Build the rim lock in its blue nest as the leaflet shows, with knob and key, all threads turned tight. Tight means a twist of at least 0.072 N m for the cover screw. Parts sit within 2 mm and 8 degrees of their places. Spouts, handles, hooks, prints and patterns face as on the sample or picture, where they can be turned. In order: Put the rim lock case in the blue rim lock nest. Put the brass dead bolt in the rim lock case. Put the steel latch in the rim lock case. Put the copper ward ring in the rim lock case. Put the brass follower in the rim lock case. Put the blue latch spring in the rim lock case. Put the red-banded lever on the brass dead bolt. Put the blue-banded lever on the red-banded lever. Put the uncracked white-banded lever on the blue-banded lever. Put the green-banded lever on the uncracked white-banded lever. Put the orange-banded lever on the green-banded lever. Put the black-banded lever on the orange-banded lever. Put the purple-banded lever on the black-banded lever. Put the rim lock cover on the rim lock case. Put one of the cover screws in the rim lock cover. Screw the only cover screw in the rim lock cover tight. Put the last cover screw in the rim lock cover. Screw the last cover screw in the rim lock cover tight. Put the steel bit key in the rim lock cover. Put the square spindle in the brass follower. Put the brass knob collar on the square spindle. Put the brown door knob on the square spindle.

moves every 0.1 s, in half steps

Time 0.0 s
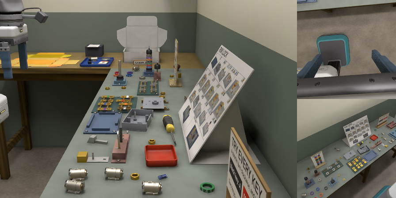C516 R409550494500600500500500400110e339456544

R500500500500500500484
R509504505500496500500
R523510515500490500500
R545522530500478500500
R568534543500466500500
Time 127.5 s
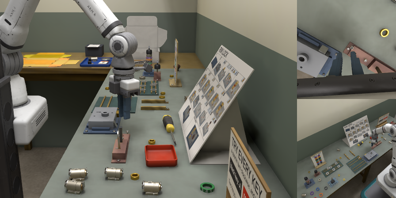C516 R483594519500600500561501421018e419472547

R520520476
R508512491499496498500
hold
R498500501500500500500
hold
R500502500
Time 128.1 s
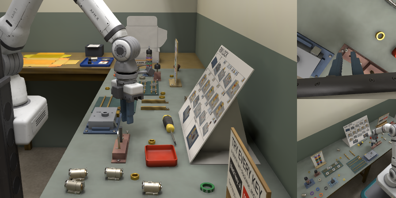C516 R485596517500600500563500422018e422474545

R500512500
R498522501
R498532501
R500534500
R500526500
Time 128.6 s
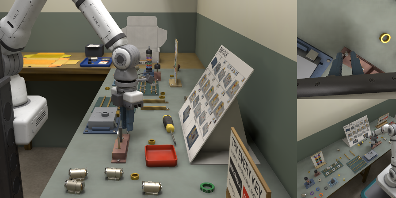C516 R484603517500600500563500422018e425477544

R500516500
hold
hold
R500500500
R500500500500500500483
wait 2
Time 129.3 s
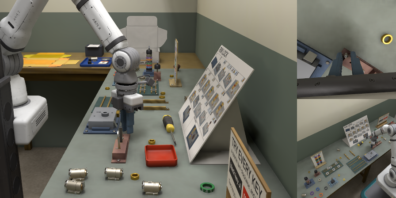C516 R485604517500600500563500422018e426478543

hold
hold
hold
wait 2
R498482501
R495462504500494500500
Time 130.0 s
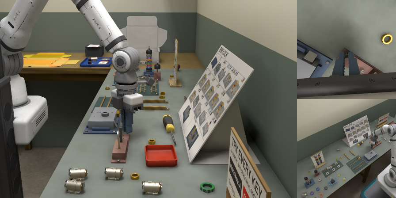C516 R484603517500600500563500422008e425477543

R480444519500466500500
R462438533500434500500
R447452543500412500500
R440472546500400500500
R439488549498396501500
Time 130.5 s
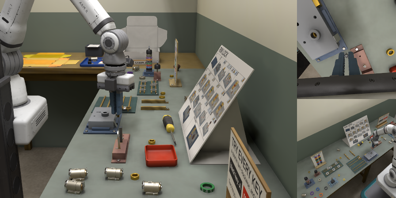C516 R474591526501600500596499472008e412467551

R441494551500396503500
R439500549501398502500
R443502547501400502500
R449506542500410500500
R458510534500426500500
